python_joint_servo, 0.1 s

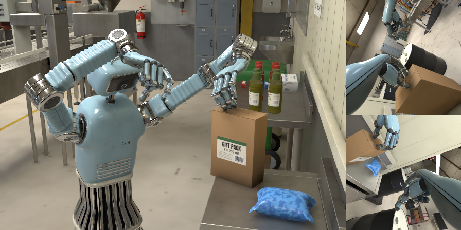R joints 142 59 -59 103 -107 99 -145, 559 -40 302, 35 -39 -85, 89 41 18, 33, tips 18 49 128, 16 128 128, 7 69 80, -10 63 72, -21 61 62. L joints -31 136 78 62 147 -71 -65, 615 208 250, 42 6 -91, -29 95 -8, 24, tips 16 -69 127, 25 -110 128, 6 -110 127, -11 -111 123, -28 -114 106. Torso joints 183. Camera 1603 -605 618, -81 49 -30, 52 85 -1
right.servo_j([2.470, 1.036, -1.031, 1.792, -1.874, 1.727, -2.531])
right.gripper.move(0.033)
right.move_thumb(0.018, 0.049, 0.128)
right.move_index(0.016, 0.128, 0.128)
right.move_middle(0.007, 0.069, 0.080)
right.move_ring(-0.010, 0.063, 0.072)
right.move_little(-0.021, 0.061, 0.062)
left.servo_j([-0.549, 2.379, 1.369, 1.084, 2.573, -1.246, -1.130])
left.gripper.move(0.024)
left.move_thumb(0.016, -0.069, 0.127)
left.move_index(0.025, -0.110, 0.128)
left.move_middle(0.006, -0.110, 0.127)
left.move_ring(-0.011, -0.111, 0.123)
left.move_little(-0.028, -0.114, 0.106)
torso.move(0.183)

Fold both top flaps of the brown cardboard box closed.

right.servo_j([2.472, 1.037, -1.031, 1.792, -1.874, 1.729, -2.531])
right.move_thumb(0.017, 0.049, 0.128)
right.move_middle(0.007, 0.069, 0.081)
right.move_little(-0.020, 0.061, 0.062)
left.servo_j([-0.484, 2.384, 1.373, 1.044, 2.558, -1.321, -1.095])
left.gripper.move(0.072)
left.move_thumb(0.016, -0.046, 0.128)
left.move_index(0.025, -0.138, 0.127)
left.move_middle(0.006, -0.135, 0.127)
left.move_ring(-0.011, -0.133, 0.123)
left.move_little(-0.028, -0.138, 0.106)
